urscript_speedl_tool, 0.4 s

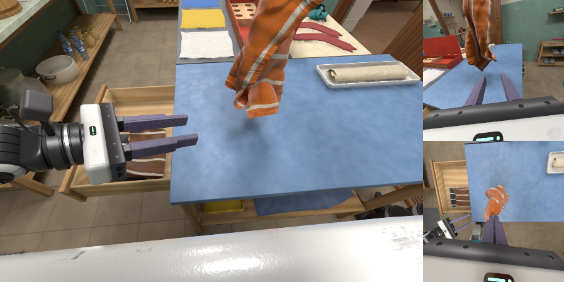R 105 38 305, -6 100 4, 99 6 -9, 2. L -51 275 213, 85 33 41, 43 0 -90, 43. Base. Head -5 56. Camera 1250, 0 83 56, 100 0 0

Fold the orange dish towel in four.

speedl(in_tool([0.000, 0.000, 0.000, 0.00, 0.00, 0.00]), a=5) # right
rq_move(255) # right
speedl(in_tool([0.014, 0.027, 0.085, 0.12, 0.24, -0.03]), a=5) # left
rq_move(175) # left
set_base([0.000, 0.000, 0.000])
set_head([0.00, 0.00])
